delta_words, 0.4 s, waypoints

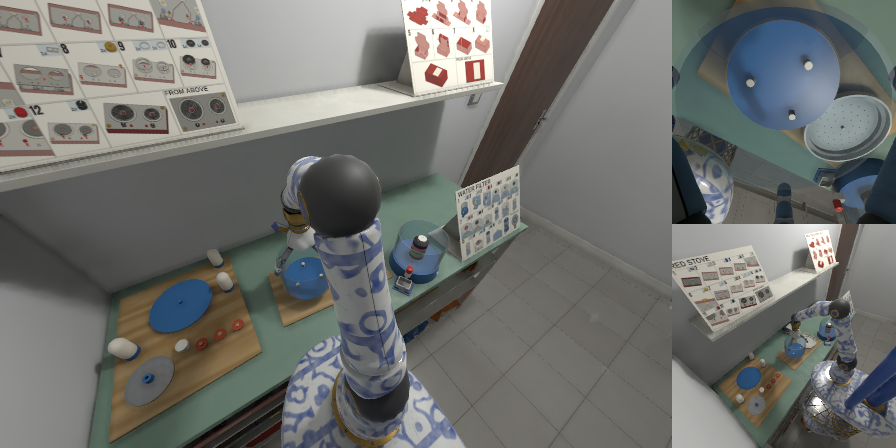R -102 595 459, 0 100 1, 79 -1 61, 142, tips 0 -98 135, 86 50 135, -86 50 135. Base. Camera 1623, 0 69 73, 100 0 0

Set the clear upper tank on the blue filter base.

R right 83 up 52 away 22 cw 11t500526510i466480513m532481514 B500500500
